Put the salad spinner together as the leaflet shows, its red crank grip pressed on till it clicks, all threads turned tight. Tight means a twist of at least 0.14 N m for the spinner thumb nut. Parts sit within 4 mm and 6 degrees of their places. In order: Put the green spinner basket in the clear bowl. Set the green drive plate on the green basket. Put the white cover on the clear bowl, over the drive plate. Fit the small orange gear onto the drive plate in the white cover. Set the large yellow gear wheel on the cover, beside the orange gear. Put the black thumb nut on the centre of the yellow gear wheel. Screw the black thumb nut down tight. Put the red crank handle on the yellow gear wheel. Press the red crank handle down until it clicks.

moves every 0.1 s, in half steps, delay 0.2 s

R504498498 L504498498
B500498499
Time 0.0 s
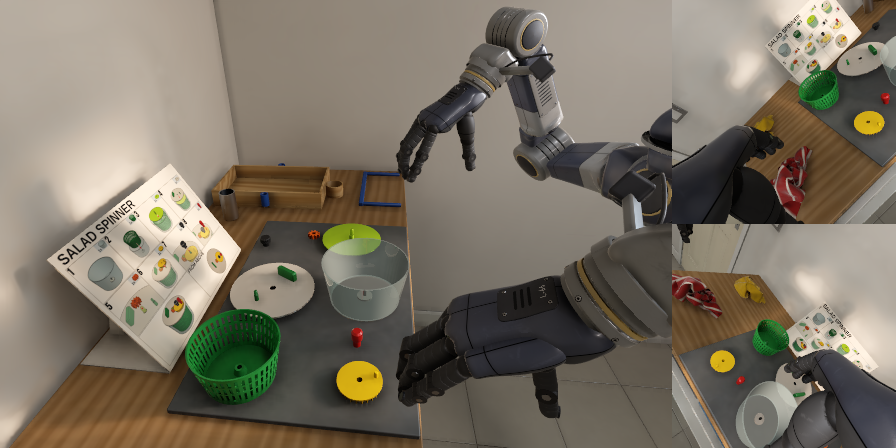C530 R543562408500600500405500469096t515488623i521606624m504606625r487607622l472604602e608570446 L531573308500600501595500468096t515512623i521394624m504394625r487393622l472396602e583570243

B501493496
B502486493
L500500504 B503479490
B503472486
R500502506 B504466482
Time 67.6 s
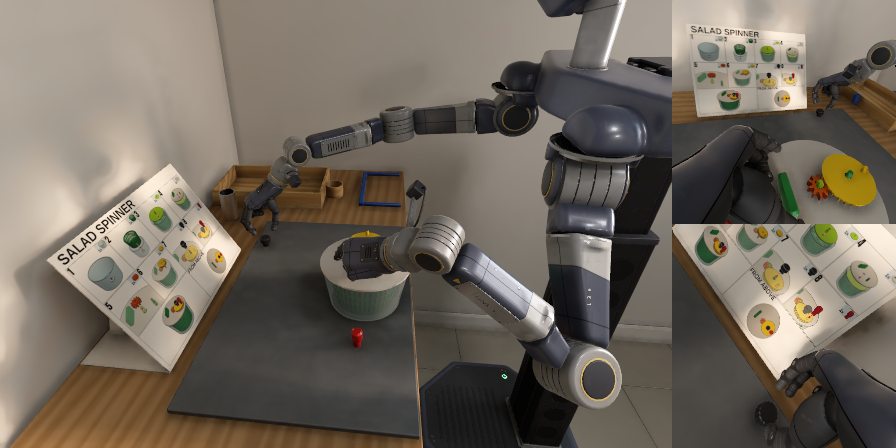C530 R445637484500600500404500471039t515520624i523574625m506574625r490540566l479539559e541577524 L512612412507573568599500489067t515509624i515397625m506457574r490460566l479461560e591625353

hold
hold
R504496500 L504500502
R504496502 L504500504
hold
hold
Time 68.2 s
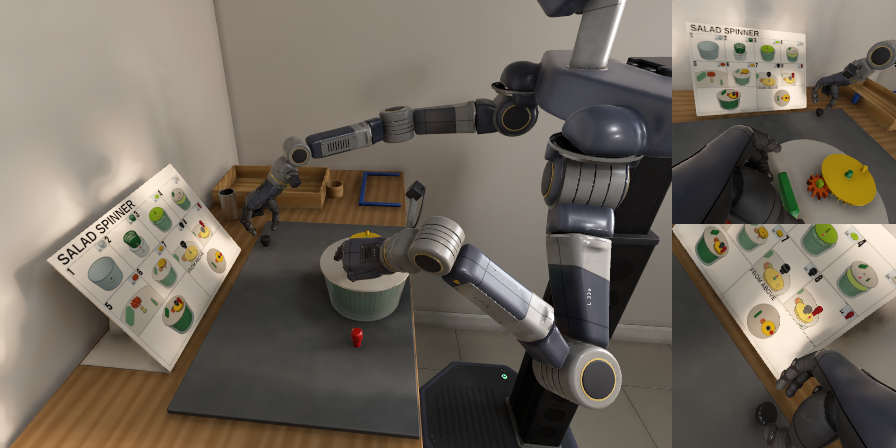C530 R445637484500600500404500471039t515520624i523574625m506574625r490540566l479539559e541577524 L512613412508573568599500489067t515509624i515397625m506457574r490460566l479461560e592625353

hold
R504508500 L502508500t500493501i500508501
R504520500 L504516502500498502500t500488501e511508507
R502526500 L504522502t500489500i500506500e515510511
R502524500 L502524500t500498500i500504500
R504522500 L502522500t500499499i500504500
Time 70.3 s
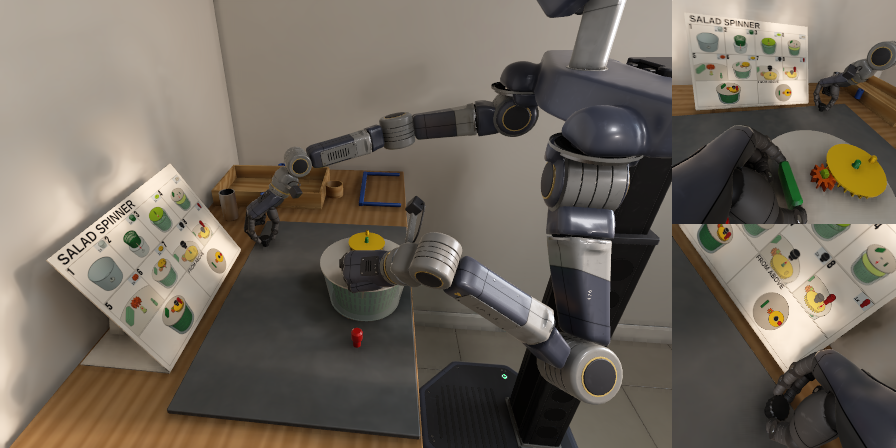C530 R445645484500600500404500471025t515525625i524565626m506565626r490540566l479539559e541581523 L512620413507573568599500490036t515488625i515419626m506457575r490460566l479461559e596629358

Ri499492498r500500497l501501497 Lt501485498i502516498m500500497r500500497l500500497
R502498502m500492497r500500497l501501498 Lt501480497i502521497
R502496502i499491497r500500497l501501498 Lm500500497r500500497l501500497
R502482500500498500500t501517495m500491497r500500497l500500498 Lt501479496i502522496m500500497r500500497l501499497
R506464497500496500500r500500497l500500498 Li502521496m500500497r500500497
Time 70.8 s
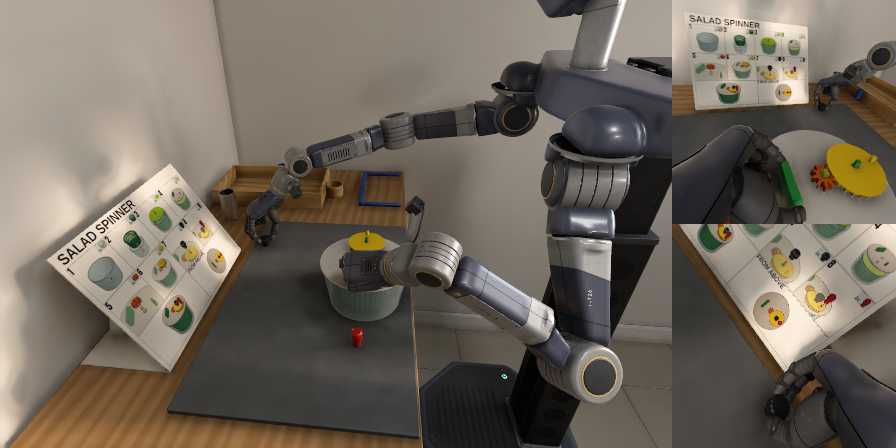C530 R445645484500600500404500471022t516528624i524565625m506565625r490540562l479540556e541581523 L512620413507573568599500490033t515486624i515421625m506457572r490460564l479461557e596629358

R523450488500490500500t501518494l500500498e502474524 Lm500500497r500500497l500500498
R540442475500484500500i498491497m500491496r500501497l500501498e511470539 Lt501479497m500500497r500500497l500500498
R561440463500480500500t501519494e516472547
R576442454500478500500e516476545 Lm500500497r500499498l500499498
R584448449500476500500t502519494r500501499l500501499e519478542
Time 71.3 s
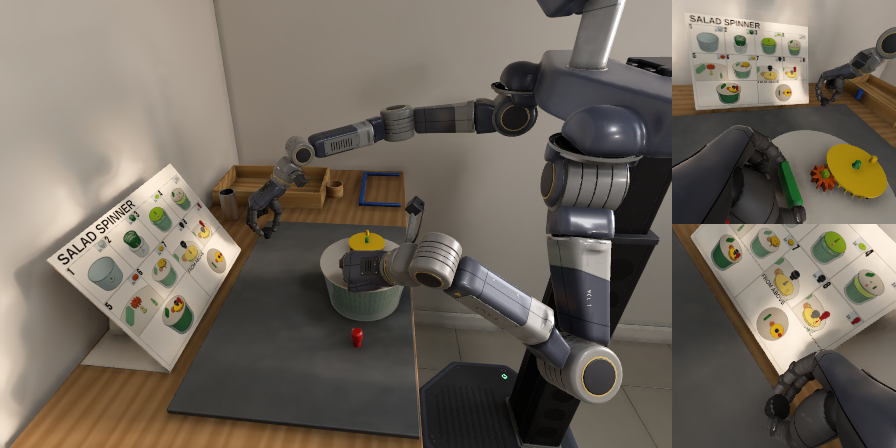C530 R449635481500600500407500464022t515528624i524564625m506565625r490540558l479540553e542576528 L512620413507573568599501490033t515486624i515421625m506457568r491460559l479460553e596629358

R587454445498476498500e517480534
R587456443498476498500e510478523 Lm500499498r499499499l500499499
R589460441500476498500r499501499
R589462441500476498500
R589462443500474500500 Lm500499499r500499499
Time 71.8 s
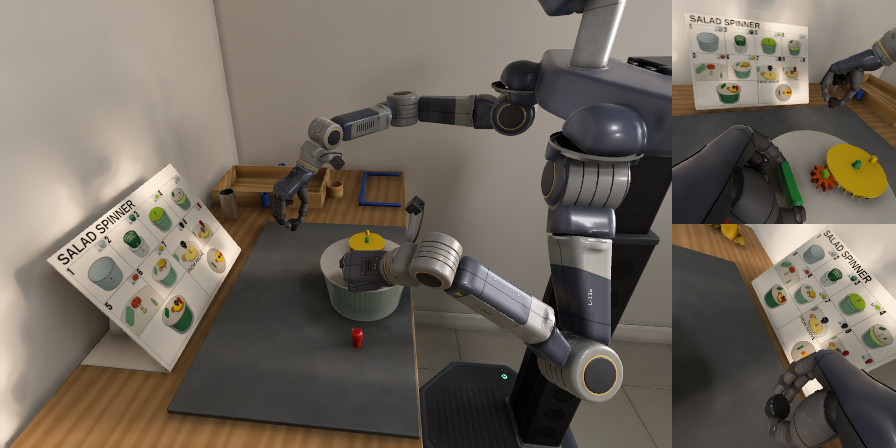C530 R471622467500600500416499445022t516528624i524564625m506565625r490542557l478542551e547570539 L512620413507573568599500490033t515486624i515421625m506456564r490459557l479459551e596629358

R589464441500474500500e502480504
R589468441498476498500e498482498
R583474447500478498500e495486494
R576478450500480500500e493490489
R568482455500482500500e493492489
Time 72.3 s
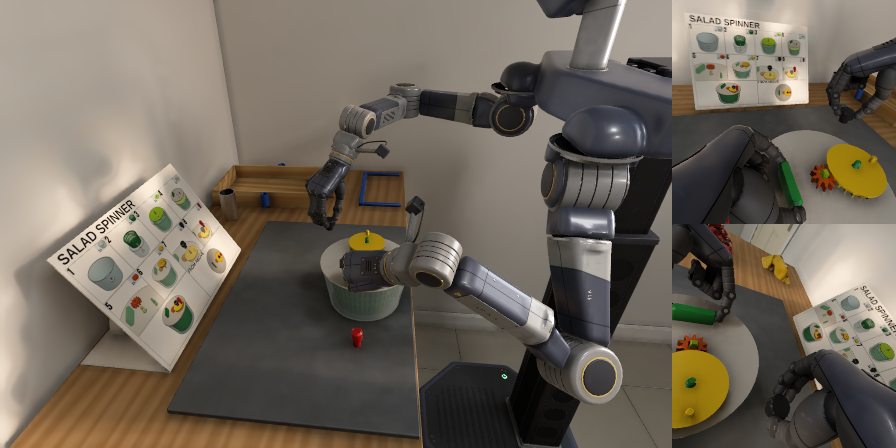C530 R495612452500600500431500427022t516528624i524564625m506565625r490542556l478542551e548565542 L512620413507573568599500490034t515486624i515421625m506455563r490458556l478459551e596629358

R557486465498486498500e493492487
R546492472500488498500
R536498477500490500500
R521500488
hold
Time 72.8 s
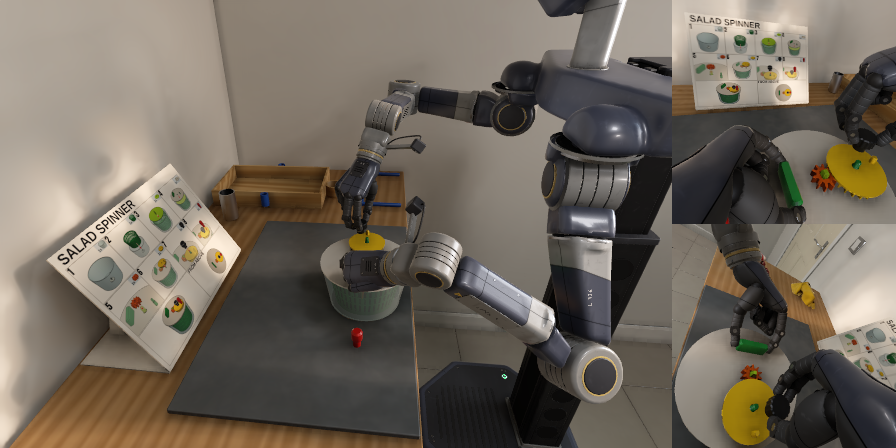C530 R513608440500600500444500417022t516528624i524564625m506565625r490542556l478542551e546562538 L512620413507573568599500490034t515486624i515421625m506455563r490458556l478459551e596628358

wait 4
R502500502
hold
hold
R502500500
hold
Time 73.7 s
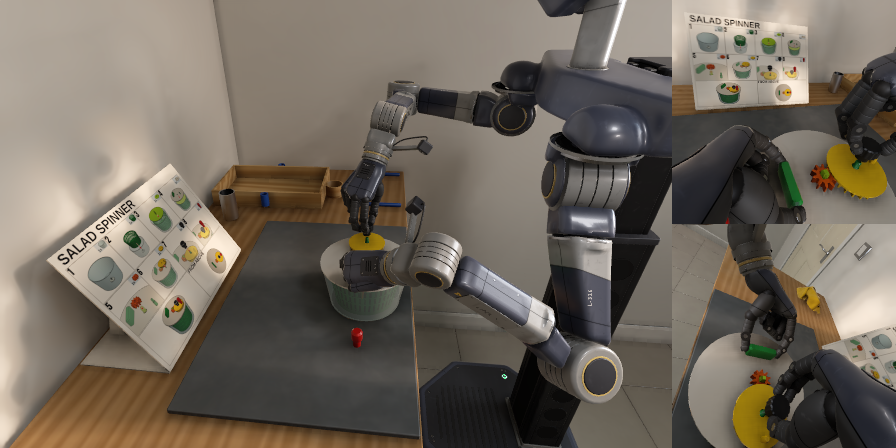C530 R515608439500600500445500416022t516528624i524564625m506565625r490542556l478542551e546563538 L512620413507573568599500490034t515487624i515421625m506455563r490458556l478459551e596628358

hold
R504500500
R504504502
R504508502
R504510502
R504510500
R502510500
R502510500
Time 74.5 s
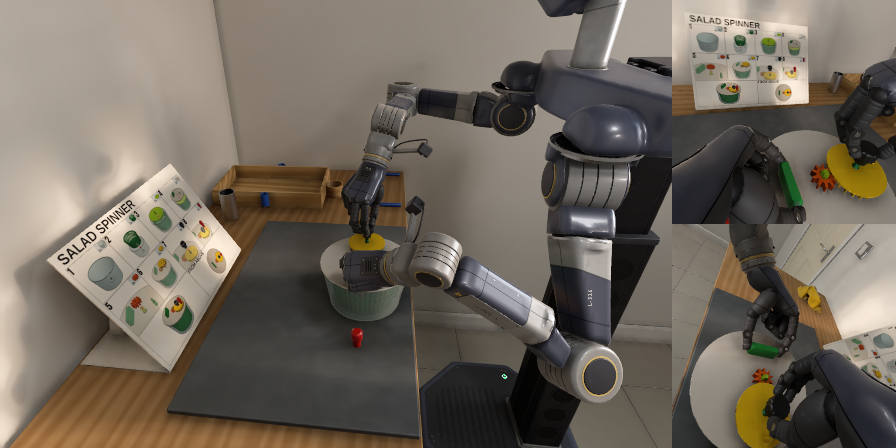C530 R515611439500600500445500416022t516528624i524564625m506565625r490542556l478542551e546564538 L512620413507573568599500490034t515487624i515421625m506455563r490458556l478459551e596628358

R502508500
hold
hold
R502500500500528500500
R502500500500560500500
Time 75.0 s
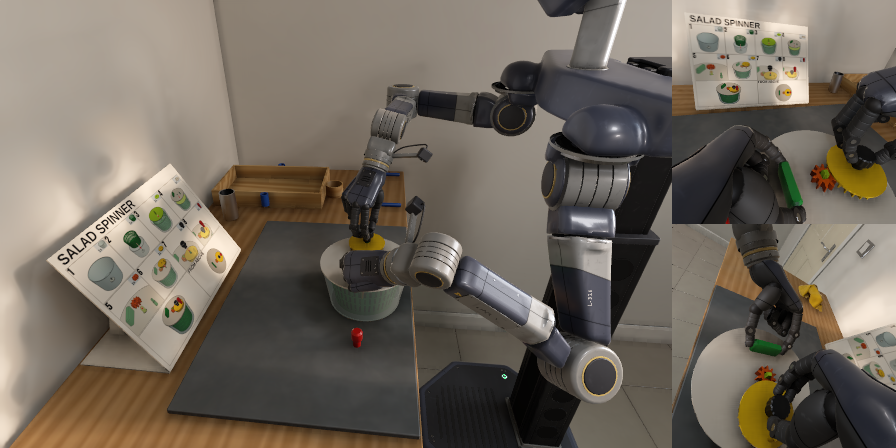C530 R515612439500600500445500416022t516528624i524564625m506564625r490542556l478542551e546565538 L512620413507573568599500490034t515486624i515421625m506455563r490458556l478459551e596628358

R504500500500582500500e477500458
R502500500500596500500
R502500500500604500500
R502500500500606500500e468474399
R502500500500592500500
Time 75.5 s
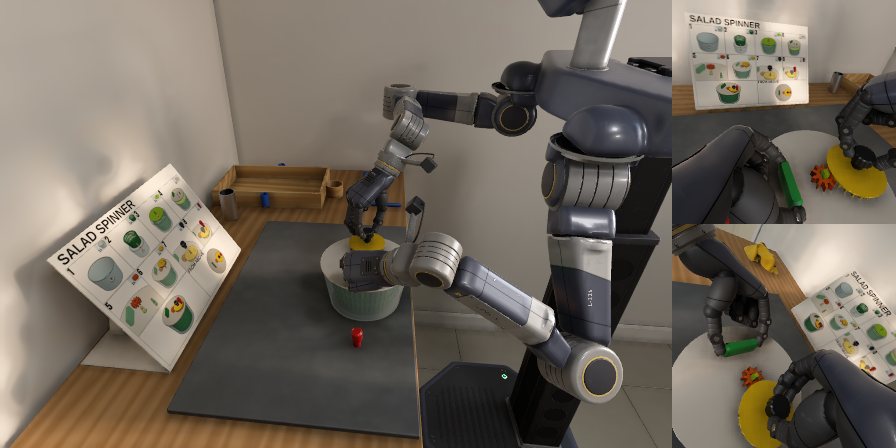C530 R515613439501600500409500459022t515528624i524564625m506565625r490542556l478542551e542564530 L512620413507573568599500490034t515486624i515421625m506455563r490458556l478459551e596628358

R502500500502572500500e486488429
R502500502502542500500
R502500502502516500500
hold
L504500502
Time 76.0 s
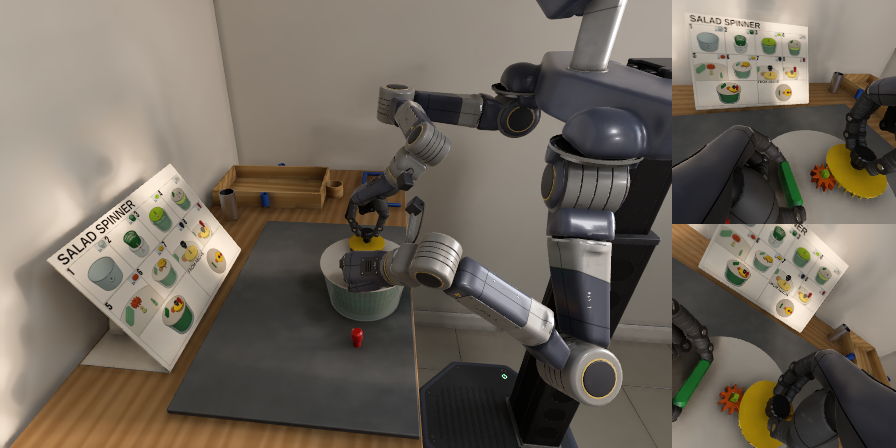C530 R515613439500600500404500530022t515528624i524564625m506565625r490542556l478542551e537560510 L512620412507573568599500490033t515486624i515421625m506455563r490458556l478459551e596629358

Rt504519494m499491497r500501500
Rt503516496i499493499m499493498
R504500502498498500500t501506498i500497499m500497499
R502500502498494500500t499499500i500501500m501501500r500499500
R502500502500492500500t499498500i500502500m501502500
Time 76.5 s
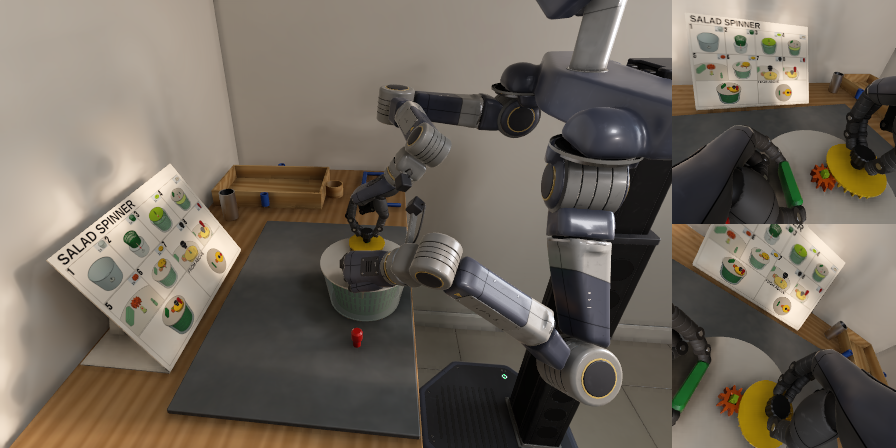C530 R515613439500600500405500531022t516528624i524564625m506565625r490543556l478542551e537560509 L512620413507573568599501490033t515486624i515421625m506455563r490458556l478459551e596629358

R504500500500488500500t499498500i500503500m500503500
R502500500500468500500
R502498500500442500500e511496559
R504498502500416500500
R504498502500400500500e530510599
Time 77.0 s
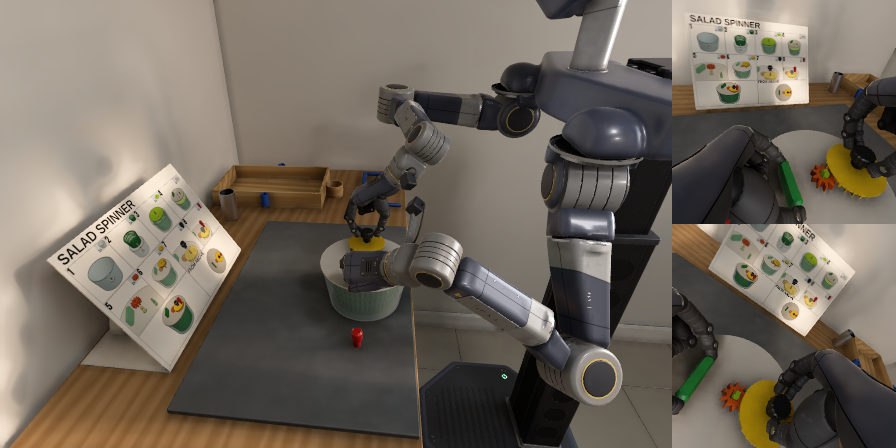C530 R515613439500600500402500517028t515525624i524567625m506568625r490542556l478542551e537560513 L512620412507573568599500490033t515486624i515421625m506455563r490458556l478459551e596629358

R502500502498402500500r500500501l500499501e533510587
R500498500498410500500m500501500r500499502e531484567
R502498500498416500500r500498503l500499501e526472548
R502496500498418500500r500500502l500500502e517498532
R500496500498420500500i500501500r500500502
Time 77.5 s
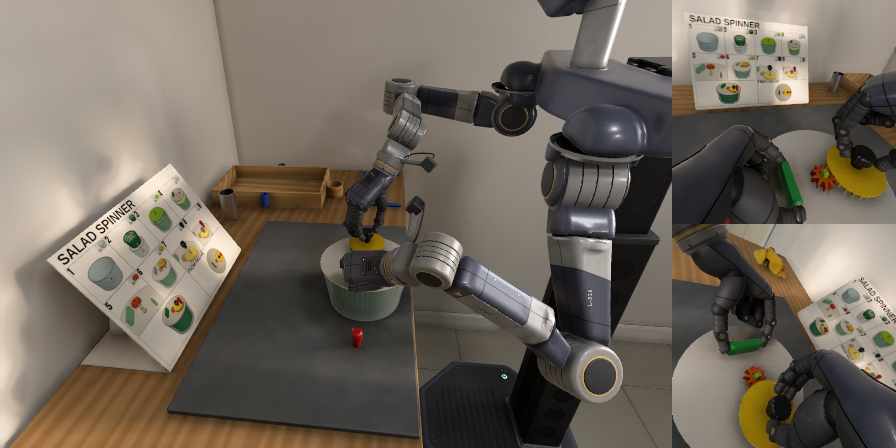C530 R515613439501600501421501438029t515524624i524568625m506568625r490541557l478541552e544559534 L512620413507573568599500490034t515486624i515421625m506455563r490458556l478459551e596629359

R500498500498420500500r500500502
R502500502498418502500l501500502e491550485
R502500500500414502500r500500502
R502498500500406500500r500500502
R504500500500396500500l500499501e467522419
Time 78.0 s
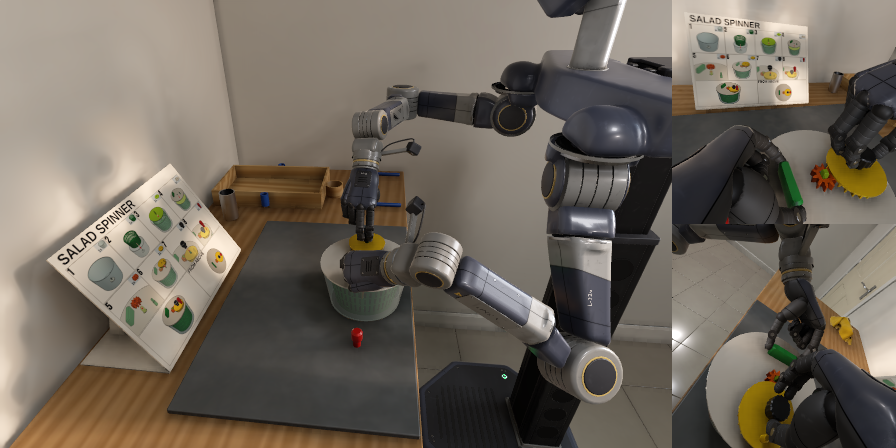C530 R515613439500600500485500401030t515524624i524569625m506569625r490540561l478541554e545566537 L512620413507573568599500490034t515486624i515421625m506455563r490458556l478459551e596629358

R504500500500390502500
R504498500500390502500l500499501e469488391
R504500500500406500500
R502498500500426500500
R502498502502456502500t500501500
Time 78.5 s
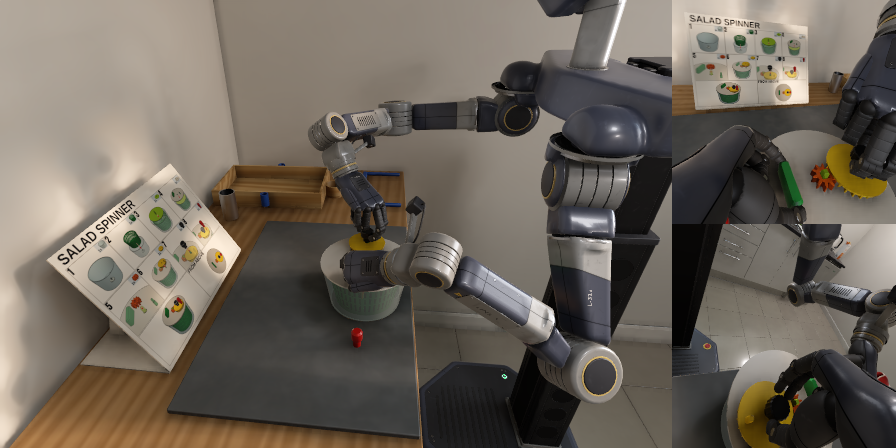C530 R515613439500600499573499431030t515524624i524569625m506569625r490540562l478540556e538571516 L512620413507573568599500490034t515487624i515421625m506455563r490458556l478459551e597629359

R502498502502484502500
hold
hold
R502498502502504502500t500503500i499498500m500497500r500500504l501499503
R502500502500506502500t500505500i499496500m500496500
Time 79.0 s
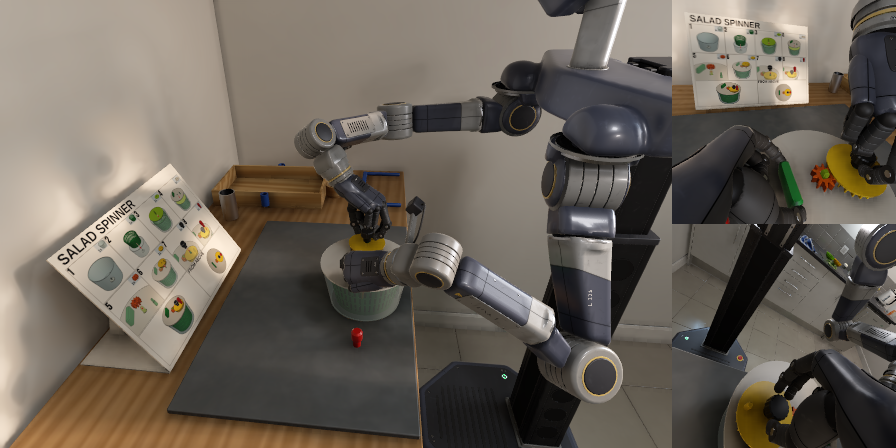C530 R515613439501600499592499461030t515524624i524569625m506569625r490540563l478540556e537569504 L512620413507573568599500490034t515486624i515421625m506455563r490458556l478459551e597628359

R502500504500508500500t500499500m500496500
R504498504500514500500t500499500i500496500m500496500e501498516
R504498502500536500500i500501500m500495500
R502500502500562500500t501501500i501500500m500501500e511510567
R500500504500586500500t501510498i500496499m500497498r500500499l500501499
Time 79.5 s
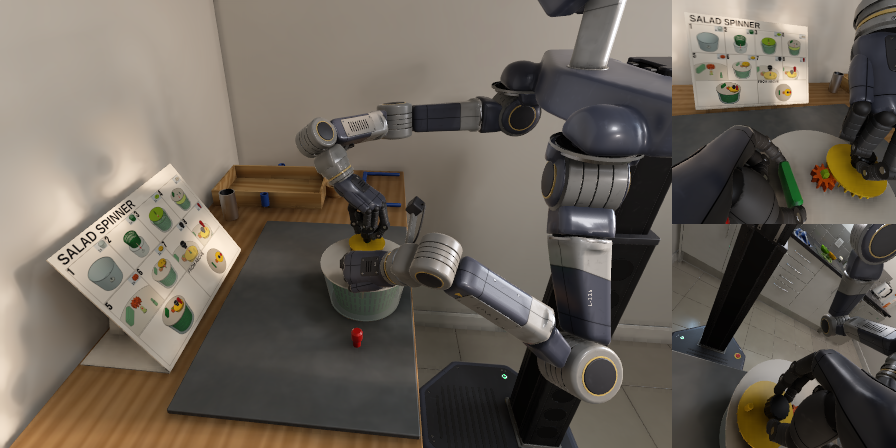C530 R515613439500600500589500455026t515524624i523566625m506565625r490540566l479539559e537569506 L512620413507573568599500490034t515486624i515421625m506455563r490458556l478459551e596629359

R502500504500602500500t502520495i499491498m500493497r500500497l500501498e528508601
R502498502498608500500t502524492i498488496m499488495l501500497
R502498502498606502500t503522493r500500497l501500497e533478583
R502498500498594502500t503522493i498488496m499488495r500500497e527450562
R502498500498584500500t503516496i498491498m500491497r500500497l500500498
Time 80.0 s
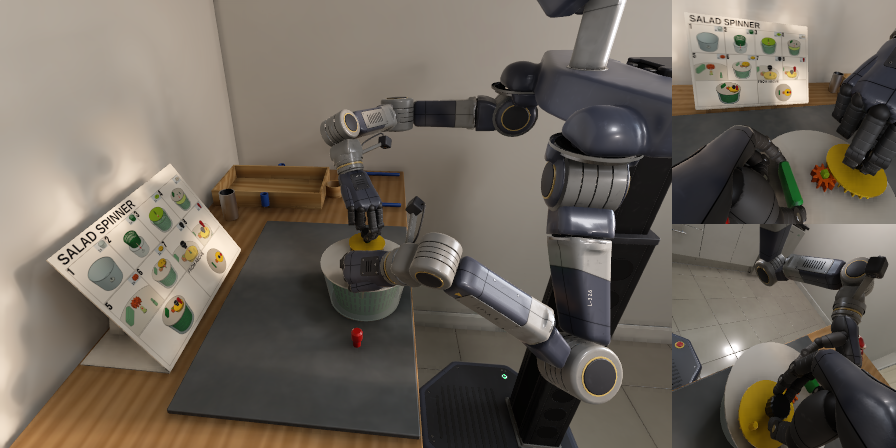C530 R515613439500600501530500404022t514528624i524565625m506564625r490540564l479539557e542571529 L512620413507573568599500490034t515486624i515421625m506455563r490458556l478459551e596629358

R502498500500580500500t503515496i499492498m500492497r500500497l500500498
R502498500500576500500r500500497l500501498e506430498
R502498502498574500500l500501498e501452490
R504498502498576498500r500501497l500501498e492480479
R502498500500582498500
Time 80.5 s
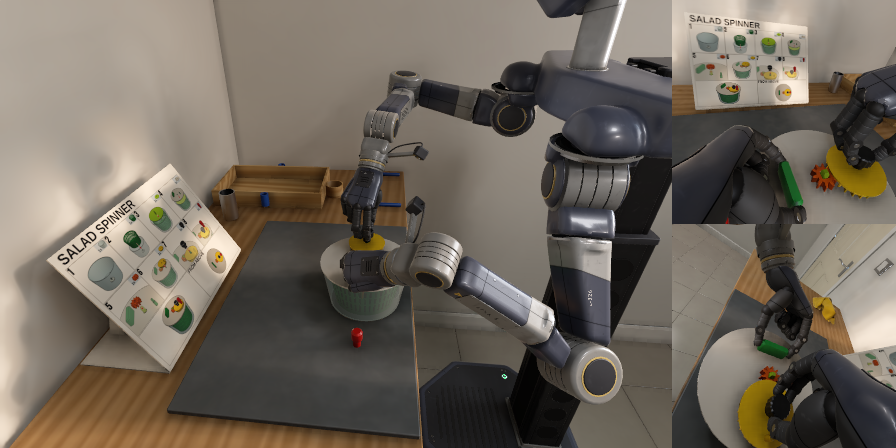C530 R515613440500600501447500415022t515527624i524564625m506564625r490540559l479540553e547553537 L512620413507573568599500490034t515486624i515421625m506455563r490458556l478459551e596629358

R500498500500586500500
R500498500500594502500t502517495i498491497r500501499l500501499e472480423
R502500500500604500500t502520494i498490497m500490496e470484403
R502498500500598500500t503522493i498489497m500489496r499501499
R502498502500582500500t503523493r499501499e483500416
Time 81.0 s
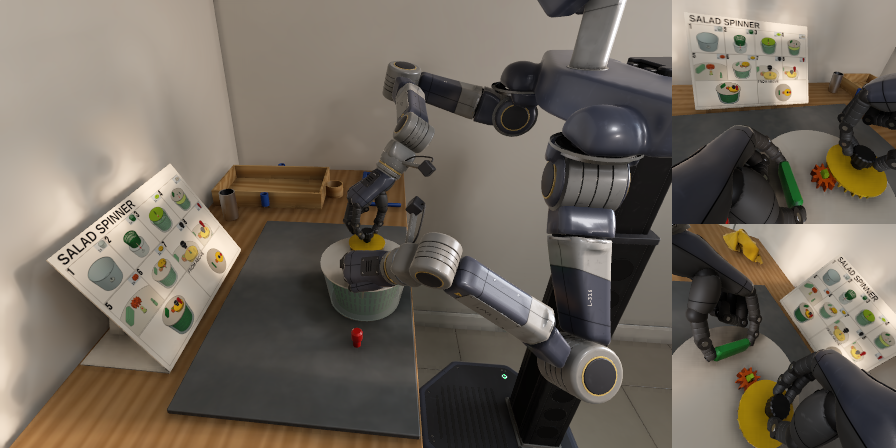C530 R515613440500600500404500471022t515527624i524564625m506564625r490541557l478541552e542549526 L512620413507573568599500490034t515486624i515421625m506455563r490458556l478459551e596629358

R502498502502554500500i498488496
Rm500489495r500501499
Rt503516496i498492498m500492497
hold
R504498502t503515496i498493498m500493497
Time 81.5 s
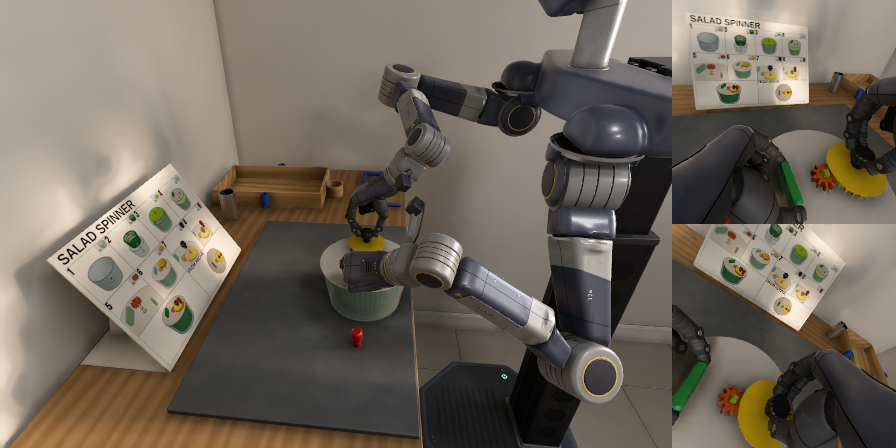C530 R515613439500600500405500531021t514527624i524564625m506564625r490542556l478542551e538548509 L512620412507573568599500490034t516486624i515421625m506455563r490458556l478459551e596629359

Rt501508499i499496499m500496499
R502498502500496500500t499500500i501500500m500500499
R502498502500494500500t499499500i501501500m500502500
R502500502498492500500t500498500i500503500m500503500
R502500502498474500500t500497499i500503499m500503500
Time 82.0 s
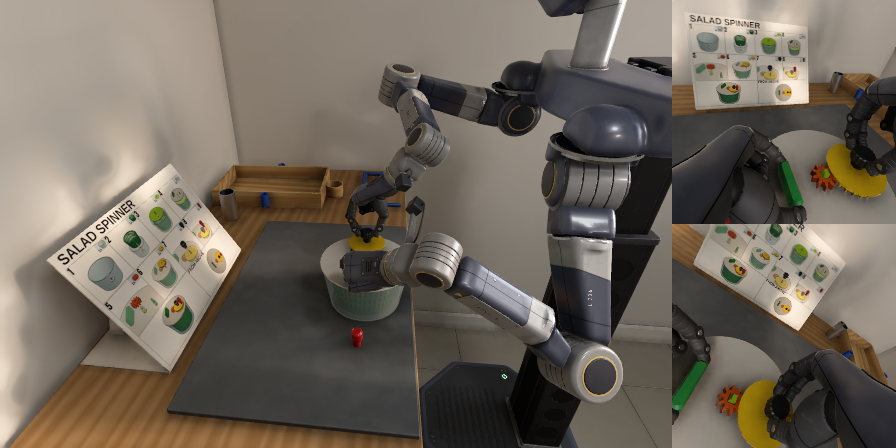C530 R515613440500600500404500529024t515526625i524565626m506564625r490543556l478541551e538548509 L512620413507573568599500490034t516486624i515421625m506455563r490458556l478459551e596629359

R502500500500448500500i500503500e510496549
R504500502500424500500
R504498502500404500500t500501500m500502500r500499502l501498502e527506592
R504498502500400500500i499500500r500498506l501498505e531506589
R502498502498410500500i499500500r500499504l500499504e528506569
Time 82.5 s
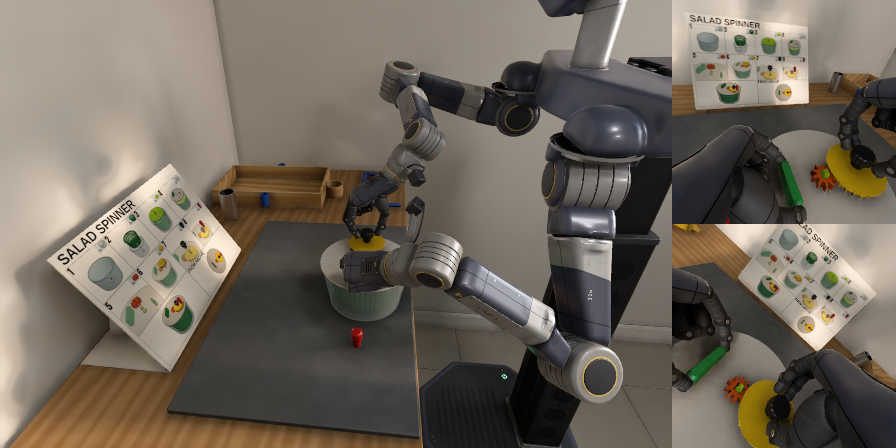C530 R515613439500600500400500493031t514523624i525569625m506568625r490543556l478541551e540548520 L512620413507573568599501490034t516486624i515421625m506455563r490458556l478459551e596629359

R502498500498418500500r500499507l500499503
R502498500498422500500l500500502
R502500500498424500500r500499505
R500500500498426500500r500500502l501500502e499554510
R502500500500424500500e493546493
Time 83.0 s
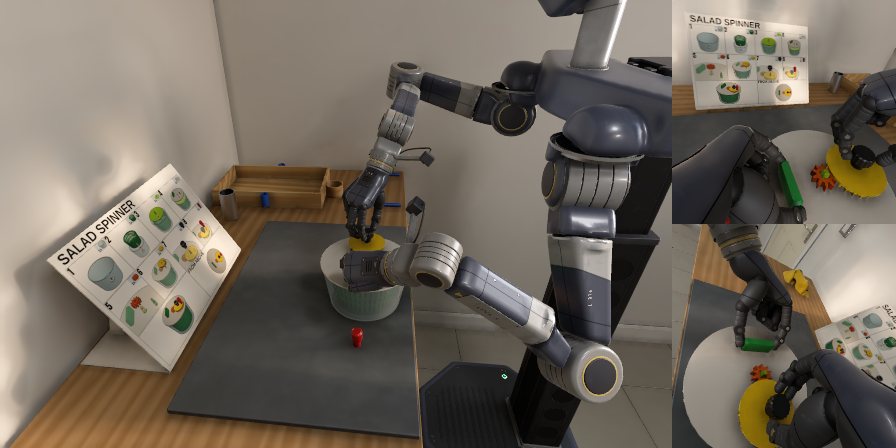C530 R515613440500600501438501421031t514524624i524569626m506569625r490540564l478539556e546552537 L512620413507573568599501490034t515486624i515421625m506455563r490458556l478459551e596629359

R504498500500422502500l500500502
R504498500500418502500l500500502e483548468
R502500500500406500500
R502500500500394500500e467520419
R504500500500390500500
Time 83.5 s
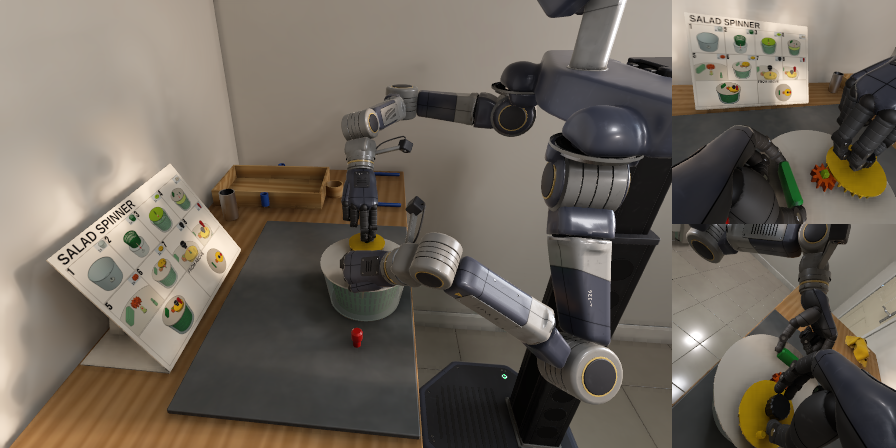C530 R515613440500600500505500400031t514524624i524569626m506569625r490540566l478539559e544566535 L512620413507573568599500490034t515486624i515421625m506455563r490458556l478459551e596629359

R502498500500394502500
R504498500500410502500e478486400
R504498502500432502500
R504498502502462502500t501500500
hold
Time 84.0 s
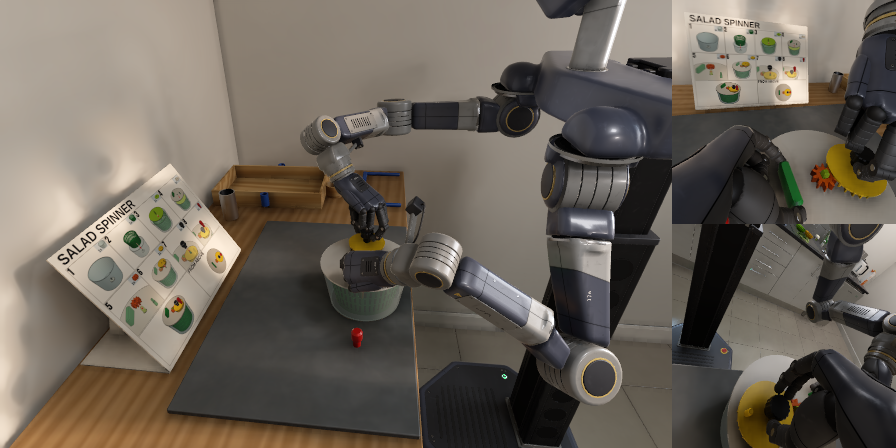C530 R515613439501600499584499446031t514524624i524569626m506569625r490540566l479539560e537568510 L512620413507573568599500489034t515487624i515421625m506455563r490458556l478459551e596629358

hold
R502500504500500500500
hold
Rt500504500i500495500m500495500
R502498502500504500500
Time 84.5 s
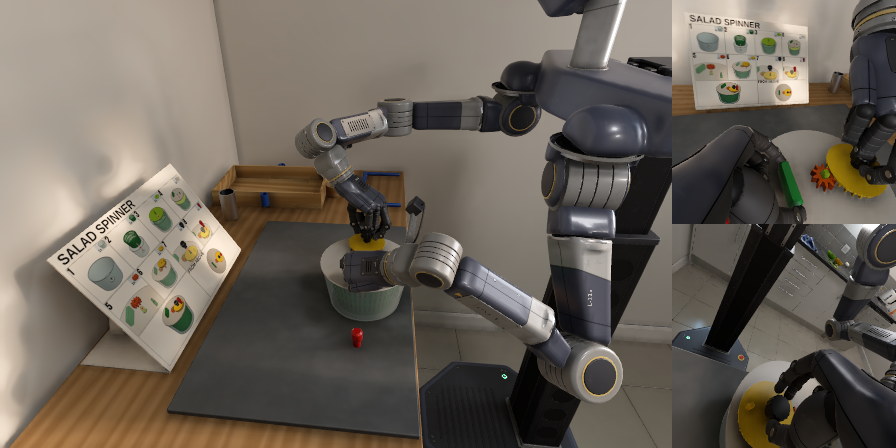C530 R515613439500600500592500461031t515524624i524569626m506569625r490540566l479539560e536567505 L512620413507573568599500490034t515486624i515421625m506455563r490458556l478459551e596629359

R502498502500508500500t500504500i500494500m500495500
R502500502500510500500t500498500i500499500
R502500502500516500500t501509498i499495498m500496498r500500499l500500499
R500500502500538502500t502518495i499491497m500492497r500500497l501500497e503504538
R500500502500564502500t503525492i498488496m499489495
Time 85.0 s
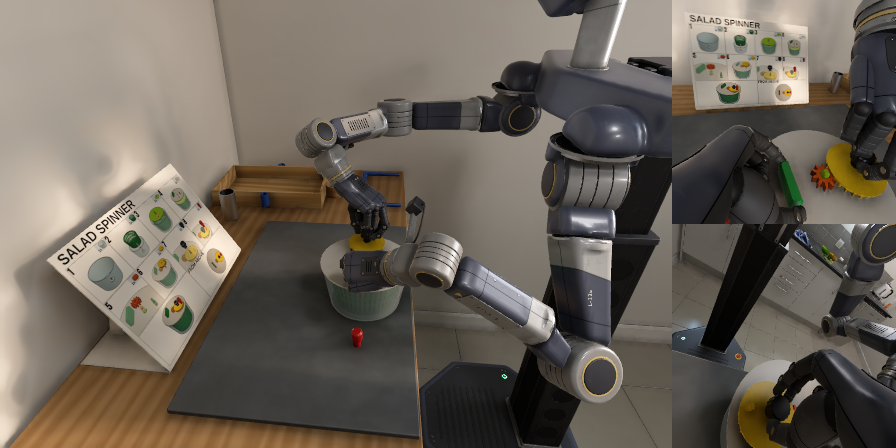C530 R515613439501600500590499456026t515524624i524565626m506565626r490540566l479539559e537567506 L512620413507573568599500490034t515486624i515421625m506455563r490458556l478459551e596629359

R502498502500588500500r500500497l501501497e521510592
R502498502500602500500i498487496r500500497l501500498e528502599
R502498502498606500500l500500498e532488593
R502498502498604502500r500500497l500500498e534466579
R502498502498594500500e528438554
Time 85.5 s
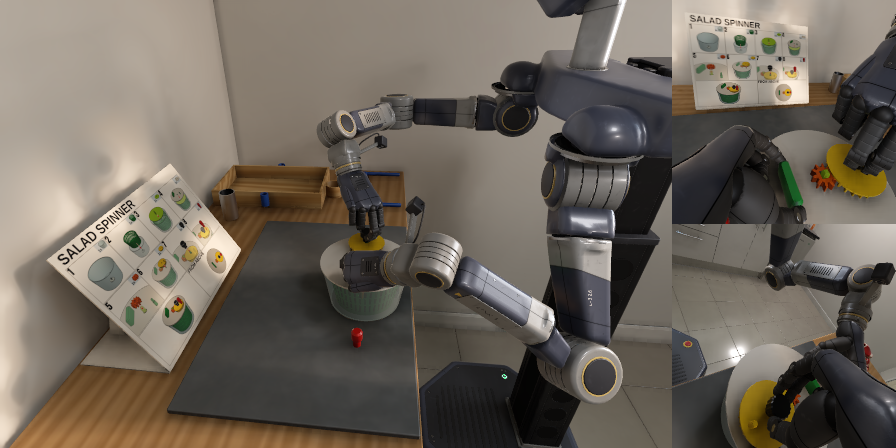C530 R515613439500600501537501407022t515528624i524564625m506564625r490540562l479540555e540569525 L512620413507573568599500490034t516486624i515421625m506455563r490458556l478459551e596629358

R502498500498584500500m500489496r500501497l500501498
R502498500500578500500
R502498500500574500500
R502500500500570500500r500501498l500501498e503438482
R502500500500570500500e492484479
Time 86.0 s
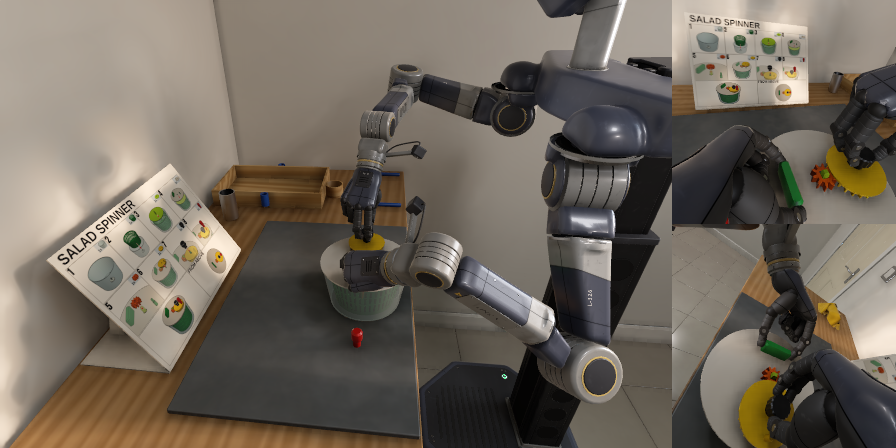C530 R515613440500600500458500409022t515528624i524564625m506564625r490541558l479540553e547553538 L512620413507573568599500490034t516486624i515421625m506455563r490458556l478459551e596629358

R502500502500580500500e478530474
R500498502498590500500r499501499e469544459
R500500502500598500500
R500500500500604500500
R502498500500598500500e474494404
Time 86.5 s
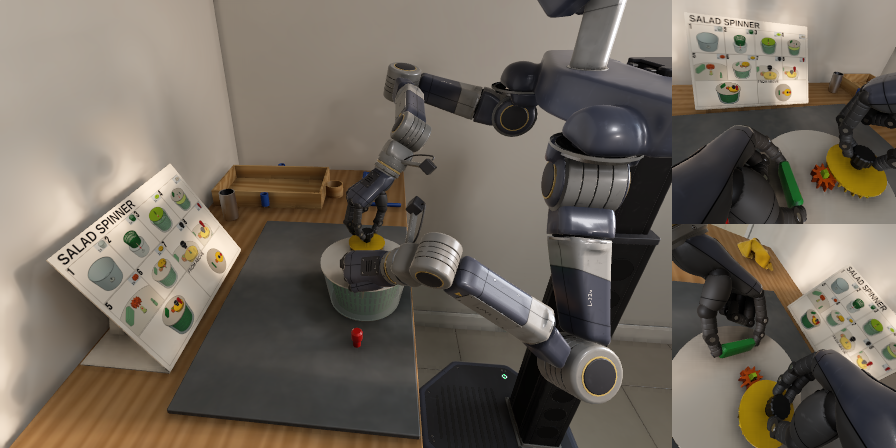C530 R515613440500600499407500462022t515528624i524564625m506564625r490542556l478541551e544551531 L512620413507573568599500490034t516487624i515421625m506455563r490458556l478459551e596629359

R502498502500580500500e487480417
R502498502502552500500
R502498502502524500500
hold
hold
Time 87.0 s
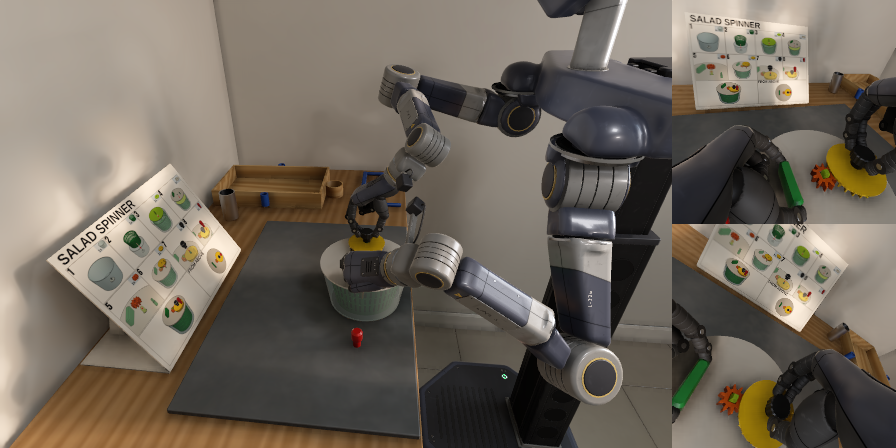C530 R515613439500600500405500530022t515527624i524564625m506564625r490542556l478541551e538549509 L512620412507573568599500490034t516486624i515421625m506455563r490458556l478459551e596629358

hold
Rt502522493i497488496m500490496r500501500
R502498502498496500500t501511497i499494498m500495498
R502498502498494500500t500499500i501500500m499500500r500499500
R502498502500492500500t500498500i501502500m500502500r500499500
R502498502500486500500t500498500i500503500m500503500
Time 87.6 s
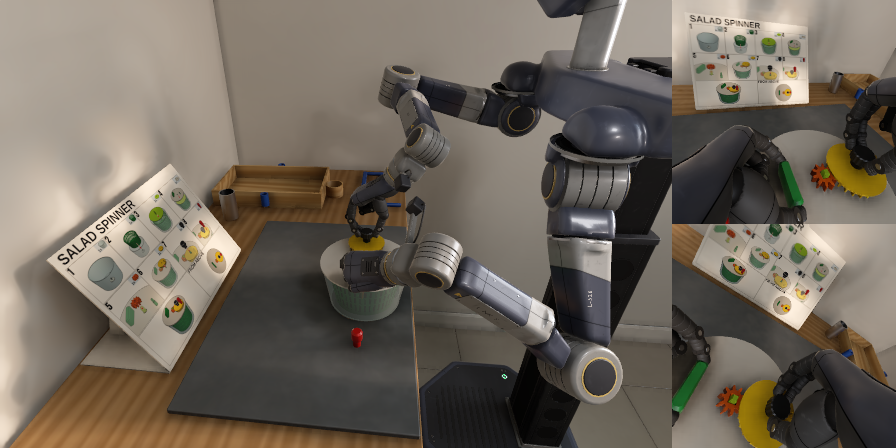C530 R515613440500600500405500530022t515527624i524564625m506564625r490543556l478541551e538549509 L512620413507573568599501490034t516486624i515421625m506455563r490458556l478459551e596629358

R504500502500464500500t500498500i500503500m500503500e507494535
R504500502500440500500i500502500m500502500
R502500502500416500500t500499500i500502500m500502500r500500501l500499501e519506584
R502500502500400500500t500501500i499501500r500498503l501498503e528510597
R502498502498404500500i499501500r500499506l501498505e531504583
